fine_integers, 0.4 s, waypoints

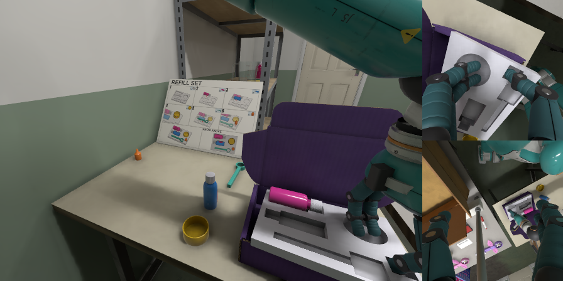R 230 -191 470, 2 19 -98, -1 98 19, 126, tips 0 -75 146, 12 74 147, -12 74 147. L 465 15 87, 6 -7 -100, -74 -67 0, 36, tips 0 27 146, 12 -26 147, -12 -26 146. Base. Head 46 24. Camera 172 66 324, 64 66 -40, 72 -70 0
23005,-19053,47003,-64,31095,2912,12610,0,-7491,14557,1152,7369,14671,-1152,7368,14672,46511,1483,8744,28328,-12552,1308,3571,0,2698,14566,1152,-2600,14653,-1152,-2566,14647,0,0,0,8011,4152

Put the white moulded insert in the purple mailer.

23018,-19083,47031,-64,31096,2911,12610,0,-7487,14559,1152,7360,14675,-1151,7360,14675,46559,1539,8081,28334,-12552,1315,3672,0,2789,14481,1152,-2612,14647,-1151,-2578,14640,-1,-2,0,8002,4152
